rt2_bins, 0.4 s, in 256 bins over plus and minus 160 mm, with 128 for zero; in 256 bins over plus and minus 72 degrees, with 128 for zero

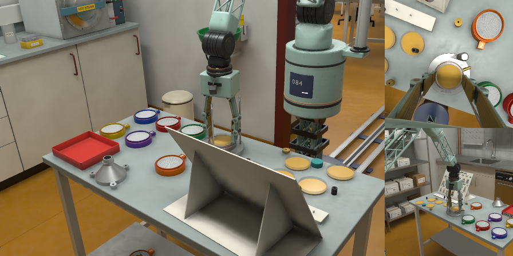R 819 43 67, 0 0 -100, 21 -98 0, 87. Base. Camera 1877 890 756, -66 -62 -44, -66 75 -6

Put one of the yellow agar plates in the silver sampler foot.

0 128 128 127 128 128 128 107 128 128 128
